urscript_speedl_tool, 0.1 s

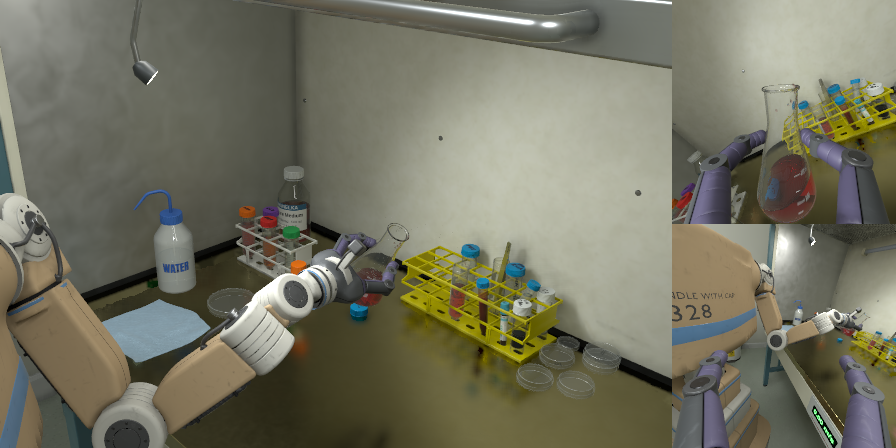R -120 470 410, -36 13 92, 92 -11 38, 126, tips 0 -74 146, 0 74 147. L 77 517 1031, 62 7 78, 65 50 -57, 35, tips 0 25 145, 0 -26 145. Camera 697, 0 41 91, 100 -1 0

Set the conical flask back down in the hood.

speedl(in_tool([0.000, 0.000, 0.000, 0.00, 0.00, 0.00]), a=5) # right
rq_move(0) # right
set_thumb([0.000, 0.000, 0.000]) # right
set_index([0.000, 0.000, 0.000]) # right
speedl(in_tool([-0.001, 0.030, -0.096, -0.38, 0.20, -0.58]), a=5) # left
rq_move(213) # left
set_thumb([0.000, 0.000, 0.000]) # left
set_index([0.000, 0.000, 0.000]) # left
